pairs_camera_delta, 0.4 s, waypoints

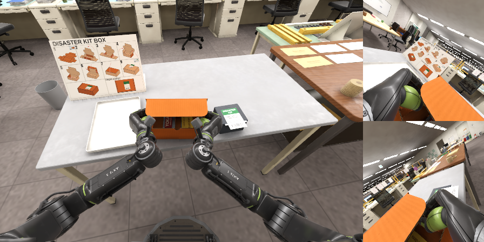R 91 -34 625, -28 -49 82, 94 -31 14, 1, tips 14 35 124, 19 53 126, 4 49 123, -13 58 121, -25 49 109. L -135 -41 626, 30 -50 82, 94 31 -15, 0, tips 17 -37 124, 18 -52 125, 4 -49 124, -13 -60 120, -27 -49 109. Base. Head 0 50. Camera 1363, 0 -64 -77

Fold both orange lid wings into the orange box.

R: position x=-1 y=+1 z=+1 rotation rx=-0.3 ry=-0.6 rz=-0.5 grip=+4 thumb thumb_x=+0 thumb_y=-3 thumb_z=+0 index index_x=+0 index_y=+4 index_z=+0 middle middle_x=+0 middle_y=+4 middle_z=+0 ring ring_x=+0 ring_y=+4 ring_z=+0 little little_x=+0 little_y=+2 little_z=+0 | L: position x=+2 y=+3 z=+2 rotation rx=-0.5 ry=+0.4 rz=+0.4 thumb thumb_x=-3 thumb_y=-11 thumb_z=-3 index index_x=+2 index_y=+13 index_z=-6 middle middle_x=+0 middle_y=+2 middle_z=-1 ring ring_x=+0 ring_y=+0 ring_z=+0 little little_x=+0 little_y=+0 little_z=+0 | base forward=+0 left=+0 turn_left=+0.0 | head pan=+0.1 tilt=+0.0
